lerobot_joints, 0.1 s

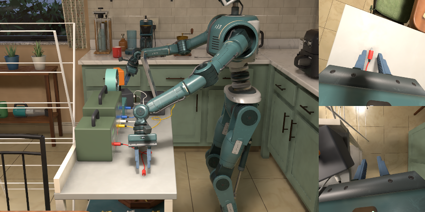R joints 55 40 -54 60 -130 64 3, 638 -392 910, 41 -10 -91, 17 -97 18, 30. L joints 59 52 -84 43 -120 64 98, 480 625 837, -4 46 -89, 100 7 0, 32. Torso joints 486. Base. Camera 417 1870 1494, 0 -95 -31, -100 0 0
{"right_j1.pos": 54.7, "right_j2.pos": 40.4, "right_j3.pos": -54.1, "right_j4.pos": 60.0, "right_j5.pos": -129.5, "right_j6.pos": 64.0, "right_j7.pos": 3.1, "right_grip.pos": 28, "left_j1.pos": 58.6, "left_j2.pos": 52.1, "left_j3.pos": -83.6, "left_j4.pos": 43.0, "left_j5.pos": -120.2, "left_j6.pos": 64.0, "left_j7.pos": 97.8, "left_grip.pos": 29, "t1.pos": 486.2, "forward.pos": 0.0, "left.pos": 0.0, "turn_left.pos": 0.0}

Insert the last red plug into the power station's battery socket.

{"right_j1.pos": 54.7, "right_j2.pos": 40.4, "right_j3.pos": -54.1, "right_j4.pos": 60.0, "right_j5.pos": -129.5, "right_j6.pos": 64.0, "right_j7.pos": 3.1, "right_grip.pos": 28, "left_j1.pos": 58.6, "left_j2.pos": 51.8, "left_j3.pos": -83.5, "left_j4.pos": 42.5, "left_j5.pos": -120.2, "left_j6.pos": 63.9, "left_j7.pos": 97.7, "left_grip.pos": 26, "t1.pos": 486.2, "forward.pos": 0.0, "left.pos": 0.0, "turn_left.pos": 0.0}
